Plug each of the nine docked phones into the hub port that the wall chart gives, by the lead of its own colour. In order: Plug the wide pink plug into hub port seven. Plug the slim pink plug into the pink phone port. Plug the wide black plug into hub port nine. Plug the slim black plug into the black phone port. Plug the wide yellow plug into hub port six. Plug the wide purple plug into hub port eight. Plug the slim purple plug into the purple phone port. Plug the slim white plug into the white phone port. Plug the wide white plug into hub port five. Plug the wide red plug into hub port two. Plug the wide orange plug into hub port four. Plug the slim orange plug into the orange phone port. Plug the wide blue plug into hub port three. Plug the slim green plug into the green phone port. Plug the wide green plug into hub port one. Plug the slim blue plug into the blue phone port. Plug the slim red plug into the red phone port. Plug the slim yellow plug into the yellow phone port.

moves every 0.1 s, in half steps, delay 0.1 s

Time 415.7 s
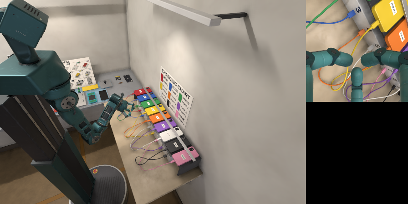C542 R467706457554581524572470437016t500484636i514508636m486508636e414691389

done
